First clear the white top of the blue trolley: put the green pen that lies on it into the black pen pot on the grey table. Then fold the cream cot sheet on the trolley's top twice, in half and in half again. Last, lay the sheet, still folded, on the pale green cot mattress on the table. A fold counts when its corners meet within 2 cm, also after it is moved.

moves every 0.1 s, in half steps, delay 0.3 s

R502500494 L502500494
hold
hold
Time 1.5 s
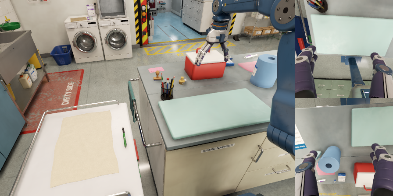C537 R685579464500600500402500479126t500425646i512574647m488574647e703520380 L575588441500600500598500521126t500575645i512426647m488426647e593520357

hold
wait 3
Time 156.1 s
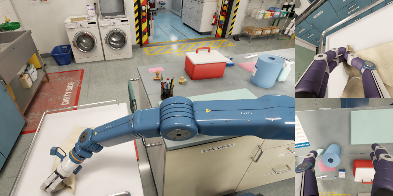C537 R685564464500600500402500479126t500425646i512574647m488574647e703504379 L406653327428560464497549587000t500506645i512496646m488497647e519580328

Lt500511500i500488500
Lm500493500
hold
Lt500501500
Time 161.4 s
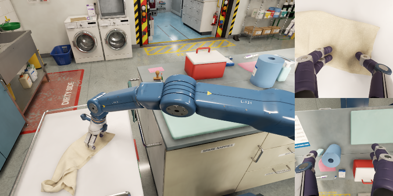C537 R685564464500600500402500479126t500425646i512574647m488574647e703504379 L437656380475597506541505591055t500537645i512464647m488464647e521571341

Lt500501501
hold
L513494486498500499500
L522496474497506495500t500502500
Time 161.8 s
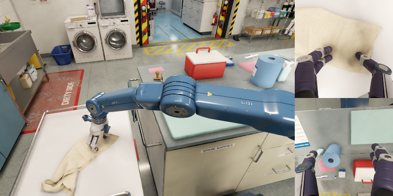C537 R685564464500600500402500479126t500425646i512574647m488574647e703504379 L440656378481598504545505589055t500537645i512464647m488464647e521570340

L529496463495512490500
L534496457492514485500
L534496457492514485500
L535496459492512485500
L538494458491512484500t500499500
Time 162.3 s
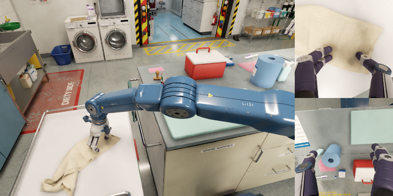C537 R685564464500600500402500479126t500425646i512574647m488574647e703504379 L443656375487599503550504586057t500538646i512464647m488464647e520570337

L534494455491518489500
L533494454494522494500
L534494455492520493500t500499500
L534492455490514492500t500499500
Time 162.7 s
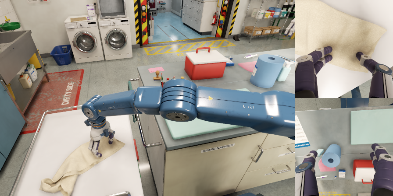C537 R685564464500600500402500479126t500425646i512574647m488574647e703504379 L447657370497600500558501581057t500538646i512464647m488464647e520571335

L536492457488512492500
L534490461488510492500t500499500
L526472473492510491500i500499500
L515452488501510492500
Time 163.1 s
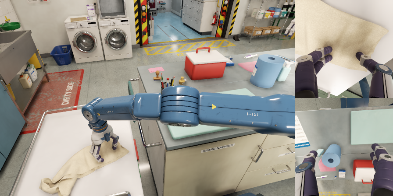C537 R685564464500600500402500479126t500425646i512574647m488574647e703504379 L452657362503600494570502572056t500538645i512465647m488464647e519570326

L506444508505510497500
L503450522507510504500
L501460528506508508500
L500466525501506509500
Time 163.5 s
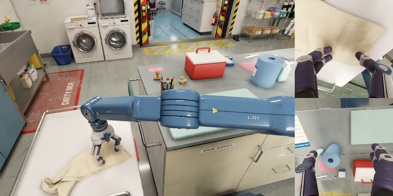C537 R685564464500600500402500479126t500425646i512574647m488574647e703504379 L454651361509599491575499566056t500537645i512464646m488464647e519569327

L505478510500504506500
hold
hold
L511492485
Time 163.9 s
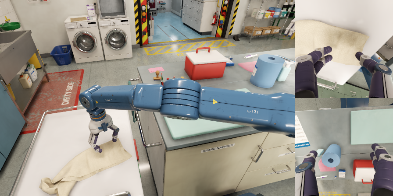C537 R685564464500600500402500479126t500425646i512574647m488574647e703504379 L451645369503600493579502561056t500537645i512464646m488464647e520565332

hold
L512492489500500500500
hold
hold
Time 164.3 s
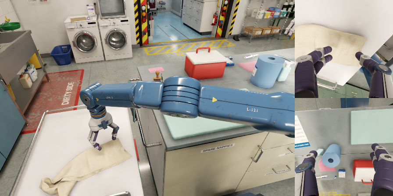C537 R685564464500600500402500479126t500425646i512574647m488574647e703504379 L451645369502600494579502561056t500537645i512464646m488464647e520565332

L520512473506514502500
L525534464509530503500
L524538466510528501500
L520528473506518500500
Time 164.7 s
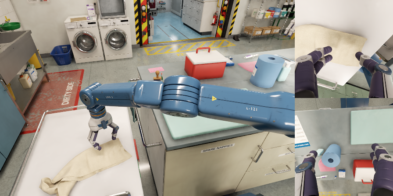C537 R685564464500600500402500479126t500425646i512574647m488574647e703504379 L451645369503600494579502561056t500537645i512464646m488464647e520566333

L519524481
L517516487
L515506488
L515494486501500503500
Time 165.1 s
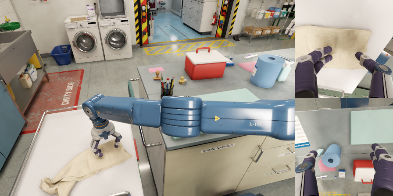C537 R685564464500600500402500479126t500425646i512574647m488574647e703504379 L453653365501600499589499545056t500537645i512464646m488464647e519571321

hold
hold
L513494486
Li500500501
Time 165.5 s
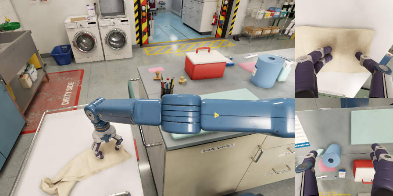C537 R685564464500600500402500479126t500425646i512574647m488574647e703504379 L453657366500600499590500545056t500537645i512464646m488464647e519571322

Lm500499500
Lt500495500i500505500m500505500
hold
Lt500495500i500505500
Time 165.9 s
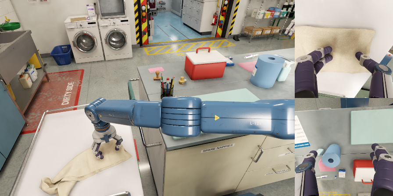C537 R685564464500600500402500479126t500425646i512574647m488574647e703504379 L453657366500600499590500545055t500537645i512464646m488464647e519572322

Lt500495500i500505500m500505500
Lt500495500m500505500
Lt500495500i500504500
Lt500495500i500504500m500505500
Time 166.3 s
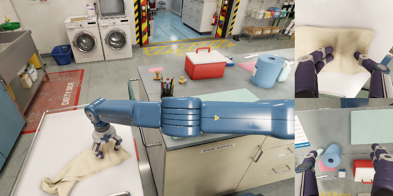C537 R685564464500600500402500479126t500425646i512574647m488574647e703504379 L453657365500600499590500545048t500533645i512468646m488468646e519572322

Lt500495500i500504500
Lt500495500i500504500m500504500
Lt500495500i500504500m500504500
Lt500495500i500504500m500504500
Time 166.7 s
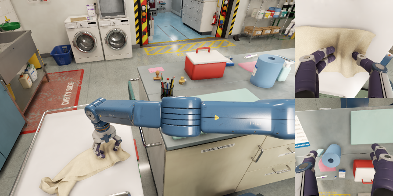C537 R685564464500600500402500479126t500425646i512574647m488574647e703504379 L453657366500600499590500545037t500527645i512472646m488473646e519572322

Lt500495500i500504500m500504500
Lt500495500i500498500m500504500
Lt500495500
Lt500496501i500497501m500504501
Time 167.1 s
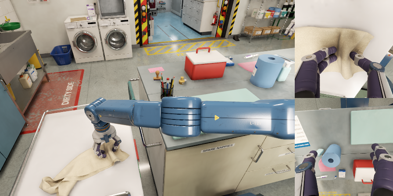C537 R685564464500600500402500479126t500425646i512574647m488574647e703504379 L453657366500600499590500544028t500522645i512476646m488476646e519572322

Lt500496500m500498501
Lt500495500
Lt500495500
Lt500495500m500498500
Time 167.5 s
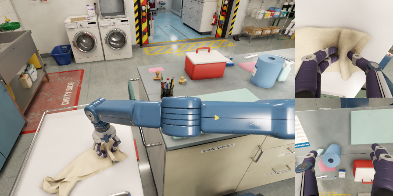C537 R685564464500600500402500479126t500425646i512574647m488574647e703504379 L453657366500600499590500544020t500515646i512475646m488480646e519572322

Lt500495500
Lt500495500
Lt500495500
Lt500496500
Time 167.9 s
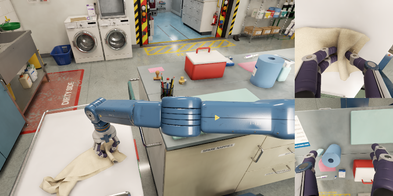C537 R685564464500600500402500479126t500425646i512574647m488574647e703504379 L453657366500600499590500544016t500510645i512475646m488479646e519572322

Lt500496500
Lt500496498i500504499m500503499
Lt500488493i500511497m500511497
Lt500480487i500518494m500518494
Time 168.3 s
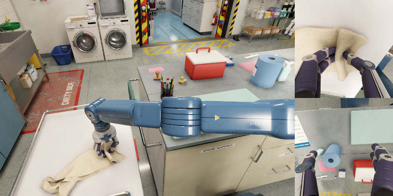C537 R685564464500600500402500479126t500425646i512574647m488574647e703504379 L453657366500600499590500545010t500505645i512475646m488479646e519572322

Lt500481488i500517495m500518494
hold
hold
Li500514495m500516494
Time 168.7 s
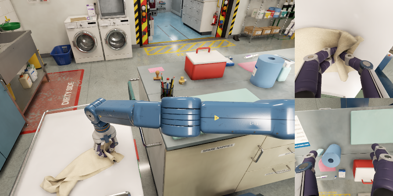C537 R685564464500600500402500479126t500425646i512574647m488574647e703504379 L453657365500600499590500545000t500497642i512482644m488483645e519572322

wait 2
L511462487494500498500
L504432489491500497500
L501412490492500499500
L500406487494500504500
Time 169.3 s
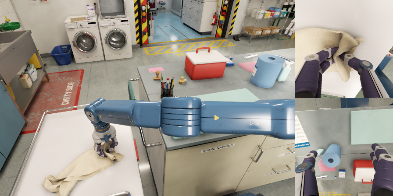C537 R685564464500600500402500479126t500425646i512574647m488574647e703504379 L452655365501600498590500545000t500497641i512483645m488483645e519571323

L497402484495500509500t500484490
L494404479496500511500
L493406478497500514500
L494408481499500515500i500514495m500517494
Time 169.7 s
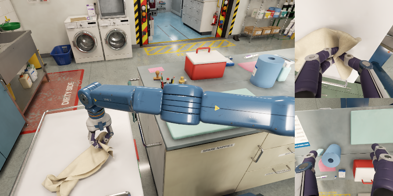C537 R685564464500600500402500479126t500425646i512574647m488574647e703504379 L450640366500600493590503544000t500497641i512483645m488483645e520566326

L495408484500500513500
L498410487499500510500
L504408495494500513500
L511412504488500517500t500483489
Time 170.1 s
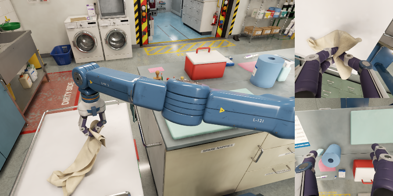C537 R685564464500600500402500479126t500425646i512574647m488574647e703504379 L444618364489599492589513544000t500497642i512483645m488483645e521559323

L516414510485498520500
L521414513485496520500
L522414516491492520500
L521418518497486520500i500515494
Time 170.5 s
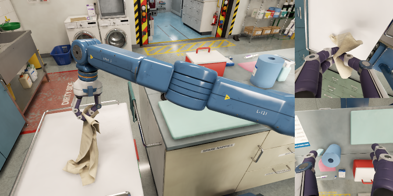C537 R685564464500600500402500479126t500425646i512574647m488574647e703504379 L443599367478596485586527543000t500496642i512483645m488483646e524549326

L522420522503480522500
L524424529507476522500
L530430537514474520500
L532436543518474517500
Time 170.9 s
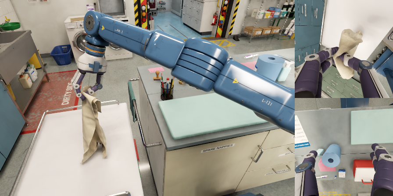C537 R685564464500600500402500479126t500425646i512574647m488574647e703504379 L445583373466592479579540547000t500496642i512483645m488483646e528542330

L531446540517478512500
L527458532516482508500
L517478512511490504500
L510494495
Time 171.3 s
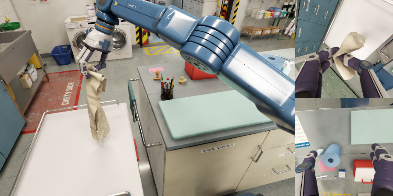C537 R685564464500600500402500479126t500425646i512574647m488574647e703504379 L449568383457588480562544565000t500496642i512483645m488483646e533534336

hold
hold
hold
hold
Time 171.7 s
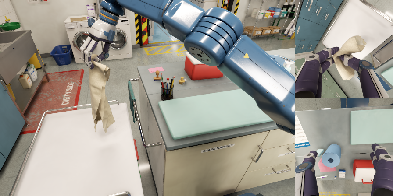C537 R685564464500600500402500479126t500425646i512574647m488574647e703504379 L451564388456588484557542571000t500496642i512483645m488483646e536531340

L508502488
L506502487
hold
hold
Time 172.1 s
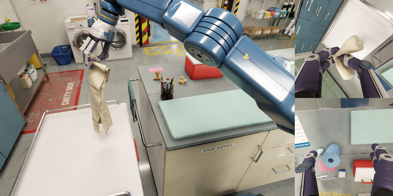C537 R685564464500600500402500479126t500425646i512574647m488574647e703504379 L451564388456588484557542571000t500496642i512483645m488483646e536531340

hold
hold
hold
hold
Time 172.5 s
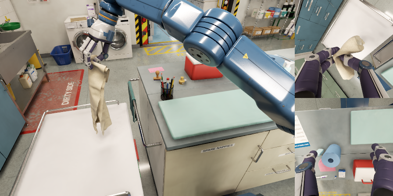C537 R685564464500600500402500479126t500425646i512574647m488574647e703504379 L451564388456588484557541571000t500496642i512483645m488483646e536531340

hold
hold
hold
hold
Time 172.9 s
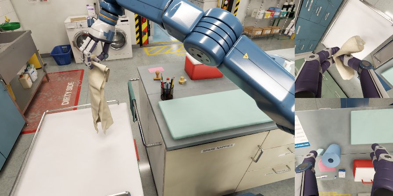C537 R685564464500600500402500479126t500425646i512574647m488574647e703504379 L451564388456588484557542571000t500496642i512483645m488483646e536531340

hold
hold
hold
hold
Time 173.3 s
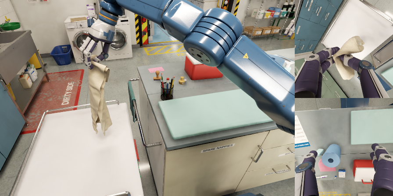C537 R685564464500600500402500479126t500425646i512574647m488574647e703504379 L451564388456588484557542571000t500496642i512483645m488483646e536531340

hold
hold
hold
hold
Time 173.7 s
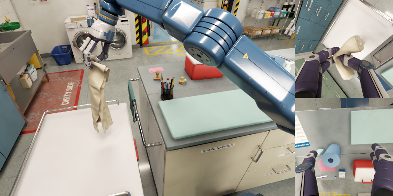C537 R685564464500600500402500479126t500425646i512574647m488574647e703504379 L451564388456588484557542571000t500496642i512483645m488483646e536531340

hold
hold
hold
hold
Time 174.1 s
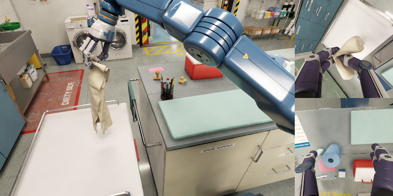C537 R685564464500600500402500479126t500425646i512574647m488574647e703504379 L451564388456588484557542571000t500496642i512483645m488483646e536531340

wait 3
L506502483499498502500
L490500467498498506500
L472498451497500509500
L467496442497500509500
L474496451
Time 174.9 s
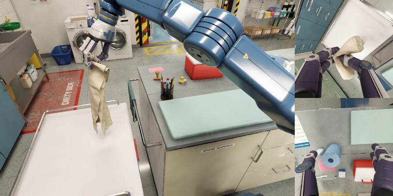C537 R685564464500600500402500479126t500425646i512574647m488574647e703504379 L450564388456588483557542571000t500496642i512483645m488483646e536531340

L510498501
L539502541
L503502478499500502500
L458502406
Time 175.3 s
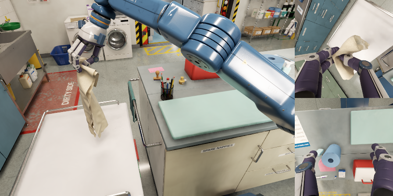C537 R685564464500600500402500479126t500425646i512574647m488574647e703504379 L443563380451585482554546570000t500496642i512483645m488483646e534533338

L491502457
L547502548
L524502510
L470502420
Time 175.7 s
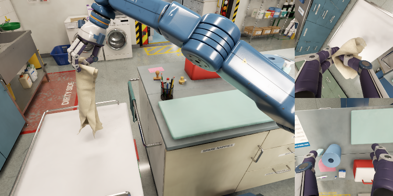C537 R685565465500600499402500479126t500425646i512574647m488574647e703504379 L440563376450585482554547570000t500496642i512483645m488483646e533534336

L475502430
L511504491
L527504513
L523502506
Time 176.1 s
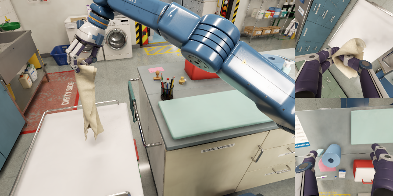C537 R686565465500600499402500479126t500425646i512574647m488574647e703504379 L441562377450585482554547570000t500496642i512483645m488483646e533534335

L518498498
hold
hold
hold
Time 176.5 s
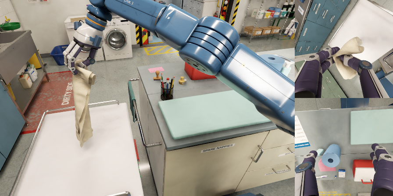C537 R685564464500600500402500479126t500425646i512574647m488574647e703504379 L441563378450585482554547570000t500496642i512483645m488483646e533534336

L508502484
L509502486
L509502486
hold
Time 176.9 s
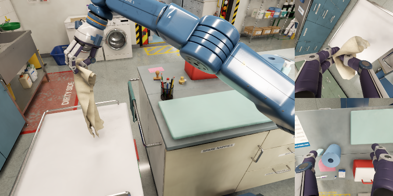C537 R685564464500600500402500479126t500425646i512574647m488574647e703504379 L441563378450585482554547570000t500496642i512483645m488483646e533534336

hold
hold
hold
hold
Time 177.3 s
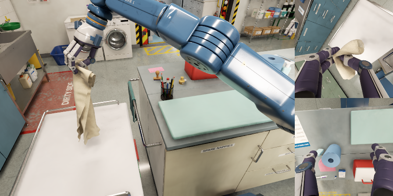C537 R685564464500600500402500479126t500425646i512574647m488574647e703504379 L441563378450585482554547570000t500496642i512483645m488483646e533534336

hold
hold
hold
hold
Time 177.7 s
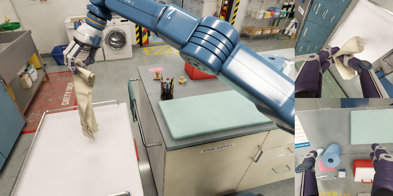C537 R685564464500600500402500479126t500425646i512574647m488574647e703504379 L441563378450585482554547570000t500496642i512483645m488483646e533534336

hold
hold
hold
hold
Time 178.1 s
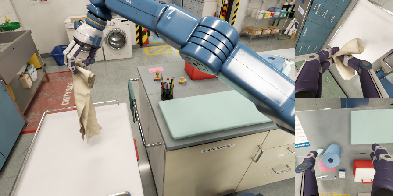C537 R685564464500600500402500479126t500425646i512574647m488574647e703504379 L441563378450585482554547570000t500496642i512483645m488483646e533534336

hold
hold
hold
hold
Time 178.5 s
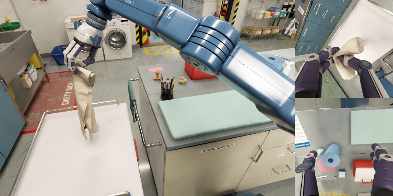C537 R685564464500600500402500479126t500425646i512574647m488574647e703504379 L441563378450585482554547570000t500496642i512483645m488483646e533534336

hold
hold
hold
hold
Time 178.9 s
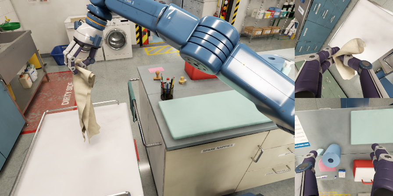C537 R685564464500600500402500479126t500425646i512574647m488574647e703504379 L441563378450585482554547570000t500496642i512483645m488483646e533534336

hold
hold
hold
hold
